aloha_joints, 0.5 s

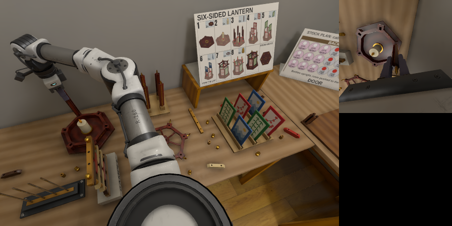R joints -15 94 -93 57 -85 90 -55, 725 456 184, 0 0 -100, 80 60 0, 17. Torso joints 675. Base. Head 0 52. Camera 245 0 680, 62 0 -79, 0 -100 0
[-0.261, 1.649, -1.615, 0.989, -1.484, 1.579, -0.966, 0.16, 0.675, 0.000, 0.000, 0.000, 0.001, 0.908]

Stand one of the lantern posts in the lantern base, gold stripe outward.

[-0.261, 1.626, -1.627, 0.990, -1.495, 1.557, -0.966, 0.00, 0.675, 0.000, 0.000, 0.000, 0.000, 0.906]
